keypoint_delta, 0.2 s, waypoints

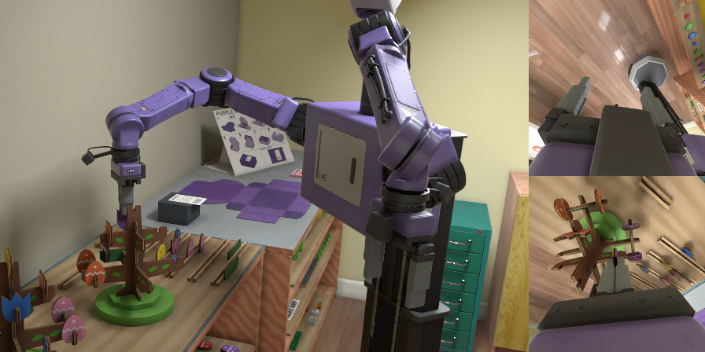R -308 535 1516, 3 100 -4, -46 5 89, 6. L 218 411 897, 0 100 0, -44 0 90, 94. Base. Camera 1560, 2 27 96, 100 -6 0

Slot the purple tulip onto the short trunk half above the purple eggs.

R500510499498500505503499496 L499500500 B500500500
